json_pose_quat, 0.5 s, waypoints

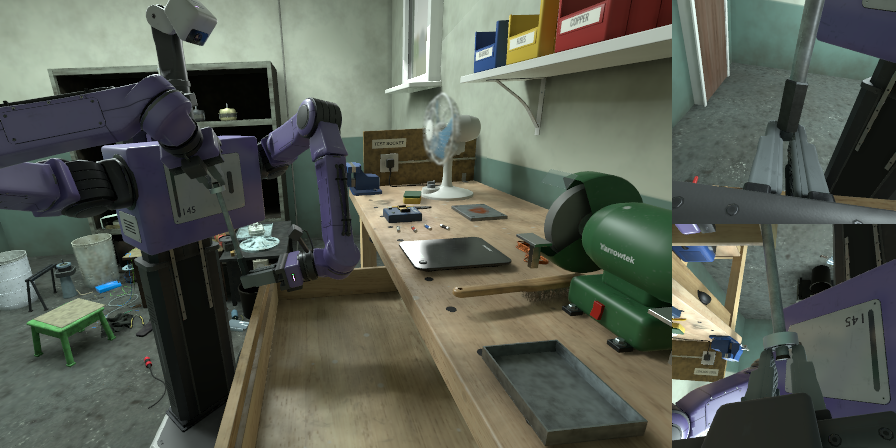R 278 -67 385, -46 61 -65, -66 -72 -21, 17. L 318 -43 159, -72 -67 -18, -68 73 -4, 10. Camera 933 -440 501, -63 72 -30, 76 65 -4
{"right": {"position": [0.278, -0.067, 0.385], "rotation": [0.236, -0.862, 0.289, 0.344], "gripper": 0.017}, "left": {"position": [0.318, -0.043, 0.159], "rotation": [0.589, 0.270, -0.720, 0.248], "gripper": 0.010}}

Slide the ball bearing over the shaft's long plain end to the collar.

{"right": {"position": [0.278, -0.065, 0.371], "rotation": [0.233, -0.866, 0.289, 0.336]}, "left": {"position": [0.317, -0.044, 0.166], "rotation": [0.597, 0.266, -0.714, 0.250], "gripper": 0.000}}
